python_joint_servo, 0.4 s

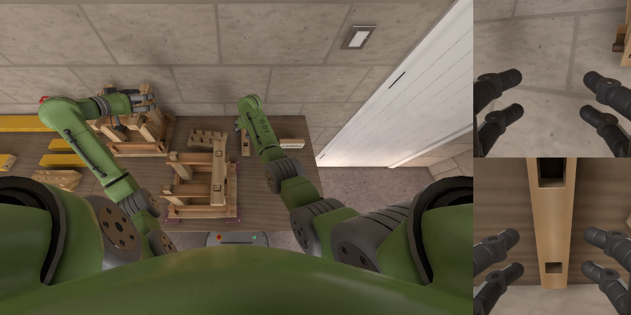R joints -17 18 33 41 24 -93 -46, 637 -49 73, 25 1 -97, -1 100 0, 57, tips 19 -37 146, 18 36 146, -18 36 146, -18 -37 146. L joints 38 -9 59 77 86 -111 -91, 582 342 348, 76 -38 -53, 36 92 -14, 55, tips 18 36 146, 18 -35 147, -18 -36 146, -18 36 146. Torso joints 793. Base. Head 0 63. Camera 98 2 820, 45 0 -89, 0 -100 0
right.servo_j([-0.290, 0.317, 0.583, 0.707, 0.418, -1.624, -0.797])
right.gripper.move(0.057)
right.move_thumb(0.019, -0.037, 0.146)
right.move_index(0.018, 0.036, 0.146)
right.move_middle(-0.018, 0.036, 0.146)
right.move_ring(-0.018, -0.037, 0.146)
left.servo_j([0.657, -0.165, 1.025, 1.349, 1.498, -1.938, -1.586])
left.gripper.move(0.055)
left.move_thumb(0.018, 0.036, 0.146)
left.move_index(0.018, -0.035, 0.147)
left.move_middle(-0.018, -0.036, 0.146)
left.move_ring(-0.018, 0.036, 0.146)
torso.move(0.793)
base.move(0.000, 0.000, 0.000)
head.move(0.000, 1.100)

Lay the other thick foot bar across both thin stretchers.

right.servo_j([-0.292, 0.320, 0.567, 0.706, 0.399, -1.596, -0.796])
right.move_index(0.018, 0.037, 0.146)
right.move_middle(-0.018, 0.037, 0.146)
